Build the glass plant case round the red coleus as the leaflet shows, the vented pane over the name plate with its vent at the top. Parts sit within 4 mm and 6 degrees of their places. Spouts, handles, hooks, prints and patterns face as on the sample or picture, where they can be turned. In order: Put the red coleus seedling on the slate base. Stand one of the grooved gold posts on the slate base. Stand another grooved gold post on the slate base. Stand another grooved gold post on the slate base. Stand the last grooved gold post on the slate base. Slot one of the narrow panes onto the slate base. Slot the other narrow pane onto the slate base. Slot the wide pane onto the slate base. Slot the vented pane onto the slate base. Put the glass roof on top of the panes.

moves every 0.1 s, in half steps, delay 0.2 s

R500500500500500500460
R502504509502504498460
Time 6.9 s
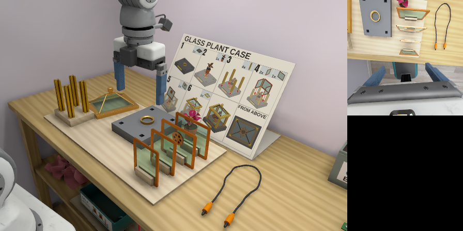C530 R489574405500600500583500444110e437474341

R506508520505512497460
R510512532507520493460
R513516539510524492462
R516518544510528492500
R519520550512532490500
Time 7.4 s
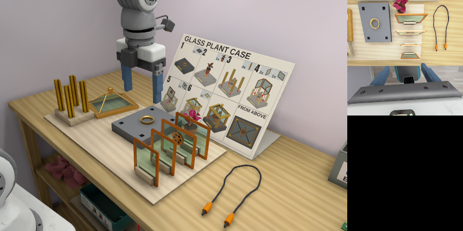C530 R491577410504600504575499434077e439474344

R520522555513536486500
R520524555511536486500
R521522553509536485500
R521522553509536485500
R521522553509536483500
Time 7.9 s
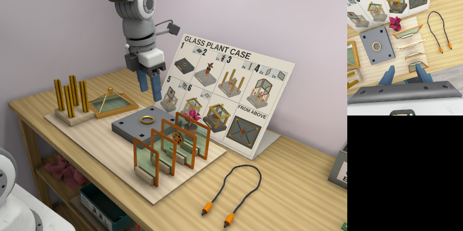C530 R496582424517598510551499414057e443476353

R519522550507536483500
R519522550507536483500
R521522551505536485500
R519522548505538485500
R519522548503538482500
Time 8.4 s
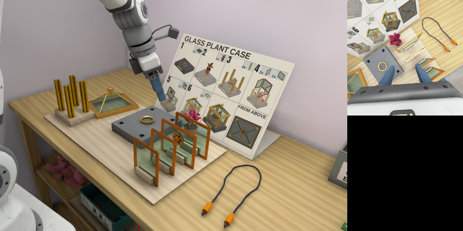C530 R502588437534594507522499402057e447480366

R520520546501536482500
R520520546501536484500
R520522544499536484500
R519522542499538484500
R516520544497536483500
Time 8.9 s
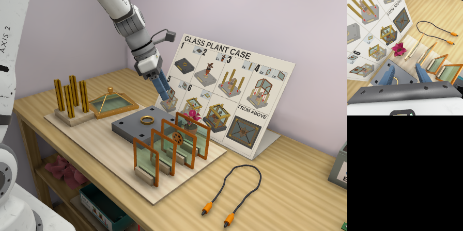C530 R507594449548587494489499401057e450488383

R517520542495536483500
R517520540495536485500
R517522538495536485500
R516522532493536484500
R515524527492536486500
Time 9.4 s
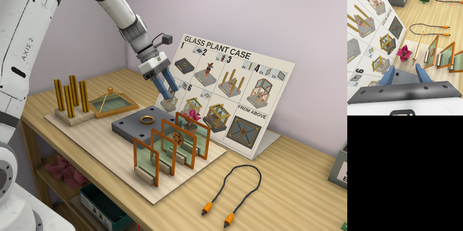C530 R511599460555579473457500410057e454503401

R514524521492536486500
R516526513492536488500
R513526505490534490500
R511522498491528492500
R507516495493522493500
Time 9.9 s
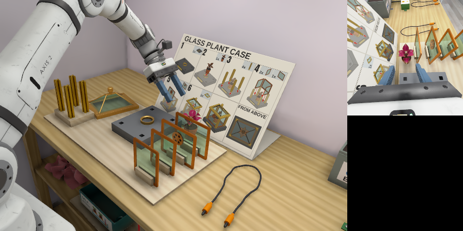C530 R515605465551570450430499428057e458522416

R505512493497514495500
R505508495498508498500
R503502496
hold
hold
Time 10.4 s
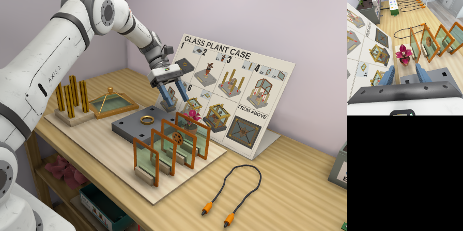C530 R517608464547567442422500437057e461529419

hold
R510516490
R520534479
R531554467
R534564462
R534566460500502500500
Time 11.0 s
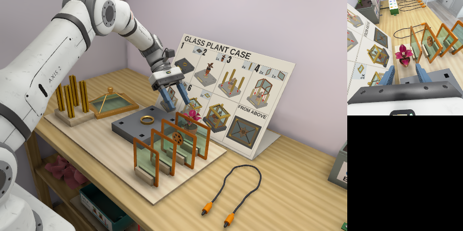C530 R518611462547567442422500437057e462530419

R529558463
R519542473
R512526482
R505512493
hold
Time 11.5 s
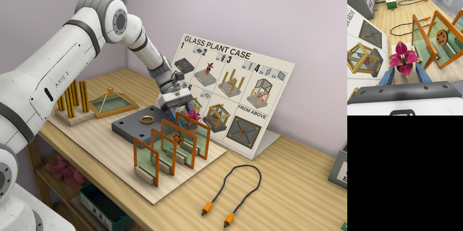C530 R526627452546567442422500438057e468534418

hold
R500498500500500500483
hold
hold
hold
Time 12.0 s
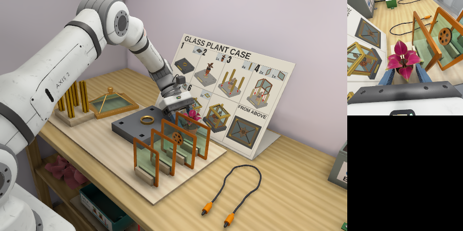C530 R527628452546567442422500438049e468534418

hold
hold
R500500500500500500494
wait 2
R500476500500502500500
R496452501500504500500
R480426508500508500500
R458424519500508500500
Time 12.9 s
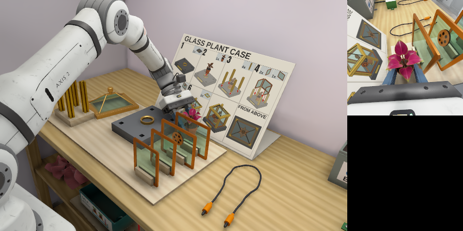C530 R527623452546567441421500439044e468532417

R428446535
R406476545
R393494547498498500500
R393500541500496500500
R401500526500496500500
